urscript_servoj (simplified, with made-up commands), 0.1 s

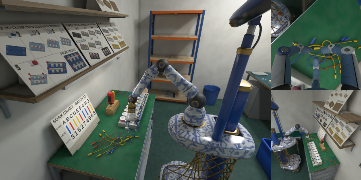R joints 22 48 31 106 2 32 -20, 505 114 79, -3 39 -92, 95 30 10, 29, tips 0 -23 133, 20 11 133, -19 11 132. Torso joints 589. Base. Camera 266 919 837, 21 -87 -43, -97 -24 0
servoj([0.3829, 0.8337, 0.5346, 1.8586, 0.0352, 0.5536, -0.3553])
rq_move(203)
set_thumb([0.000, -0.023, 0.133])
set_index([0.020, 0.011, 0.133])
set_middle([-0.019, 0.011, 0.132])
set_torso([0.589])
set_base([0.000, 0.000, 0.0000])

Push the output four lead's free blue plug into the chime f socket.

servoj([0.1421, 0.7403, 0.3349, 1.8792, 0.0633, 0.5407, 0.0039])
rq_move(201)
set_index([0.020, 0.012, 0.133])
set_middle([-0.020, 0.012, 0.132])
set_base([0.000, 0.000, 0.0005])
